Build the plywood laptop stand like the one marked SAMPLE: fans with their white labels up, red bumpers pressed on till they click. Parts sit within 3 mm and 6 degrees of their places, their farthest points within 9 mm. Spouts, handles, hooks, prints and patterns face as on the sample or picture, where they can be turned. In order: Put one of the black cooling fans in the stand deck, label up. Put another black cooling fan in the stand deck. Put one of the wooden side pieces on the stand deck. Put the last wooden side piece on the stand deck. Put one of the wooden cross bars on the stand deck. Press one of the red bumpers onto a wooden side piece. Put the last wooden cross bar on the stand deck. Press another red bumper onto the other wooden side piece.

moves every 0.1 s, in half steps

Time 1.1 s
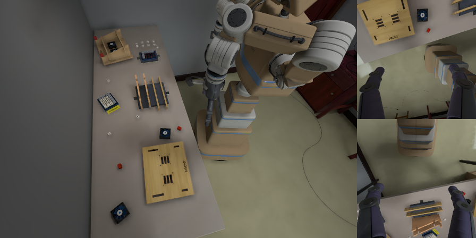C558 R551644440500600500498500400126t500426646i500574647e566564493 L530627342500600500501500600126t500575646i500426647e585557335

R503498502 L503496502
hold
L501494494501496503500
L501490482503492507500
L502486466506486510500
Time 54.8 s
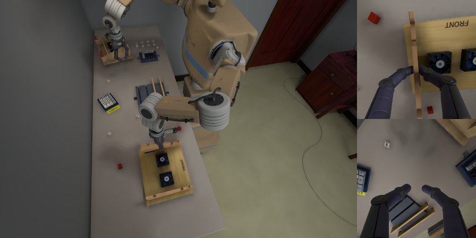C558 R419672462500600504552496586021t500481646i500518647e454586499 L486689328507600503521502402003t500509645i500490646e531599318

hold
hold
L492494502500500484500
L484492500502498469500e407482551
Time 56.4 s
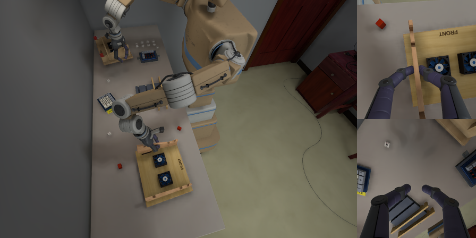C558 R419672462500600504552496586021t500481646i500518647e454586499 L481689327534594506523498403003t500509645i500490646e506598335

hold
hold
hold
L502498504498500499500
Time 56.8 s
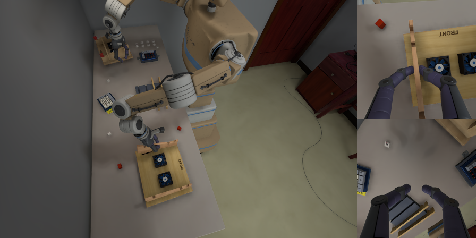C558 R419672462500600504552496586021t500481646i500518647e454586499 L481689327534594506523498403003t500510645i500490646e505598336

L500500504497498498500
L500502504495498497500
L498500503
hold
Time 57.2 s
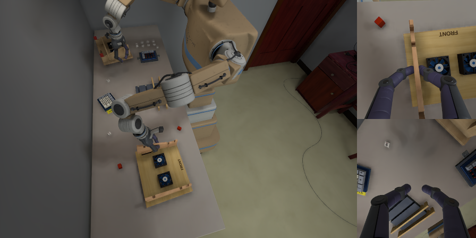C558 R419672462500600504552496586021t500481646i500518647e454586499 L481690327535594504525495403003t500509645i500490646e504599337

L502498504
hold
hold
L501498503498498499500
L499498502498496499500
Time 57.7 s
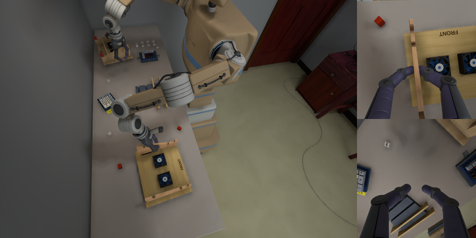C558 R419672462500600504552496586021t500481646i500518647e454586499 L480690327535594504525495403003t500509645i500490645e503599337

L499498502
L500498500
L500500500
L499502502
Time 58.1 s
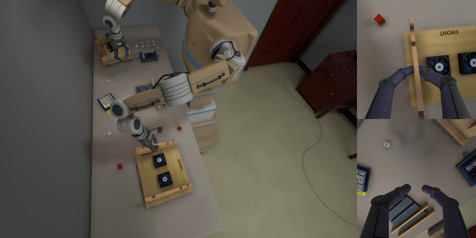C558 R419672462500600504552496586021t500481646i500518647e454586499 L479690327535594504526495404003t500509645i500490646e502600338

hold
hold
hold
L499500502
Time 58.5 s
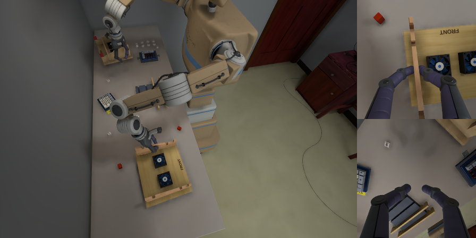C558 R419672462500600504552496586021t500481646i500518647e454586499 L479691327535593504526495404003t500509645i500490645e502601339

L497504501
L499508502
L501510503499500502500
L502512504
